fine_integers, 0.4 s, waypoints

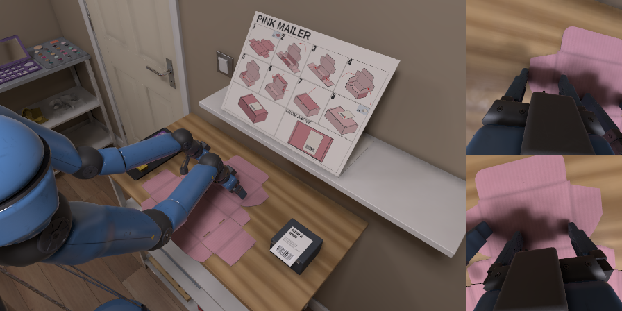R 657 -34 869, 45 0 -89, 1 -100 0, 94. L 687 119 870, 50 -4 -86, 1 -100 5, 64. Base. Camera 86 -591 1808, 52 50 -70, 69 -72 0
65743,-3373,86943,-30532,-115,-7348,9395,68660,11942,87029,29838,297,8041,6396,0,0,0

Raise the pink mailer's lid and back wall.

65829,-3366,85255,-30555,-121,-7175,9400,69006,10965,87675,29727,337,7851,6000,-7,-7,4
